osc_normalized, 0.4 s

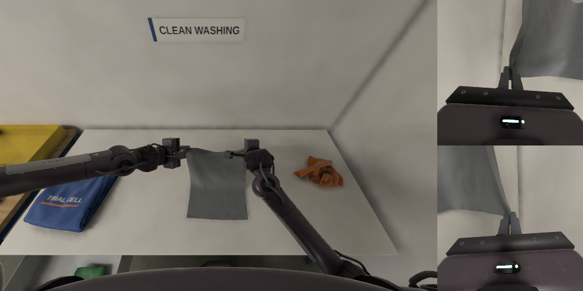R 574 -121 1089, 74 0 -67, 67 0 74, 3. L 578 137 1088, 67 -42 -61, -67 0 -74, 5. Base. Head 0 50. Camera 133 1 1645, 64 0 -77, 0 -100 0

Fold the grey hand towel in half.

[0.212, 0.002, -0.247, 0.009, 0.114, -0.002, 0.91, 0.229, 0.002, -0.244, 0.008, 0.106, -0.001, 0.87, 0.000, 0.000, 0.000, 0.000, 0.000]
